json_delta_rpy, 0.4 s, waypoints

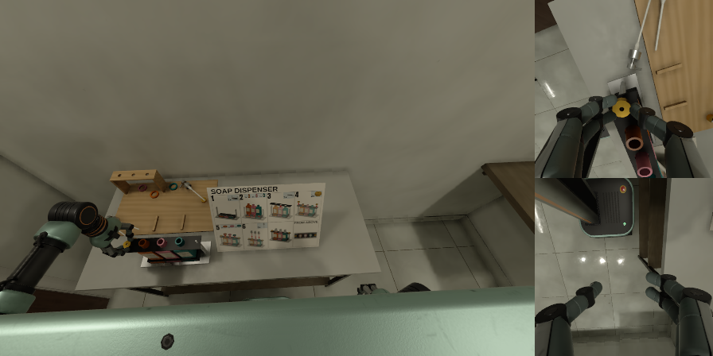R 129 -302 958, 0 0 -100, 100 0 0, 59, tips 0 -39 145, 12 38 146, -12 38 146. L 361 472 966, 0 0 -100, 93 -36 0, 16, tips 0 16 145, 12 -17 147, -12 -17 146. Base. Camera 122 -2 1685, 56 -3 -83, -5 -100 0

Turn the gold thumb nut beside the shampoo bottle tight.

{"right": {"position": {"x": 0.1, "y": -0.3, "z": -0.1}, "grip": 0.48, "thumb": {"thumb_x": 0.0, "thumb_y": -0.3, "thumb_z": 0.0}, "index": {"index_x": 0.0, "index_y": 1.1, "index_z": 0.2}, "middle": {"middle_x": 0.0, "middle_y": 1.1, "middle_z": 0.2}}, "left": {"position": {"x": -1.4, "y": -1.4, "z": 0.1}, "rotation": {"roll": 0.1, "pitch": 0.1, "yaw": -49.7}, "grip": 0.01, "thumb": {"thumb_x": 0.0, "thumb_y": -8.1, "thumb_z": -3.0}, "index": {"index_x": 0.0, "index_y": 8.0, "index_z": -3.0}, "middle": {"middle_x": 0.0, "middle_y": 7.0, "middle_z": -2.0}}, "base": {"forward": 0.1, "left": 0.0, "turn_left": 0.0}}
